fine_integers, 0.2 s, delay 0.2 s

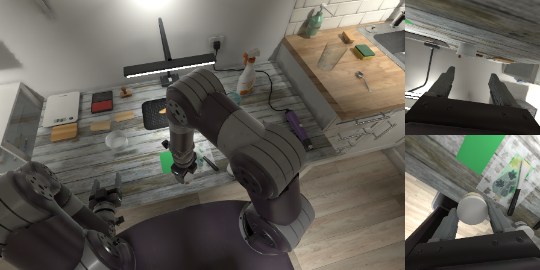R 335 -30 102, 1 0 -100, 71 -71 0, 62. L 379 267 104, 94 4 -33, -6 100 -6, 72. Camera 10 -15 873, 53 -13 -84, -24 -97 0
33513,-3049,10179,29027,12010,169,6164,37911,26694,10382,-934,19013,-132,7222

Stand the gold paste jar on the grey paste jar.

33486,-12069,10129,30249,8272,85,5179,42262,27330,12409,-2151,20626,1160,7222
